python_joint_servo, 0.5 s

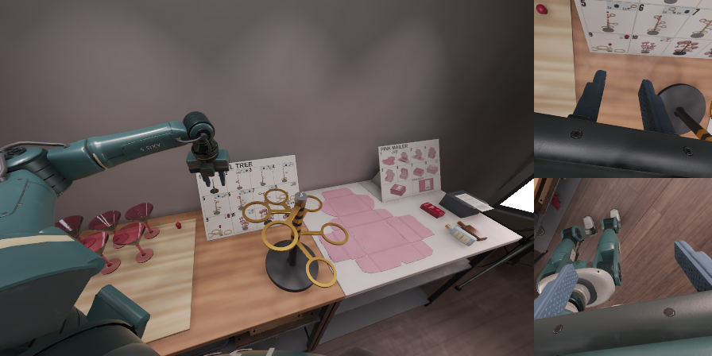R joints 145 72 -97 139 -43 106 -107, 215 -250 472, 0 0 -100, 0 -100 0, 110. L joints 89 72 -83 106 -103 88 64, 471 396 317, 23 14 -96, 51 -86 0, 38. Torso joints 495. Base. Head 25 34. Camera 109 38 661, 75 35 -56, 43 -90 0
right.servo_j([2.539, 1.254, -1.692, 2.419, -0.753, 1.850, -1.874])
right.gripper.move(0.110)
left.servo_j([1.547, 1.259, -1.456, 1.852, -1.796, 1.544, 1.122])
left.gripper.move(0.038)
torso.move(0.495)
base.move(0.000, 0.000, 0.000)
head.move(0.440, 0.600)

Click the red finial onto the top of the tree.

right.servo_j([2.538, 1.253, -1.692, 2.418, -0.753, 1.850, -1.874])
left.servo_j([1.393, 1.391, -1.501, 1.719, -1.922, 1.333, 1.180])
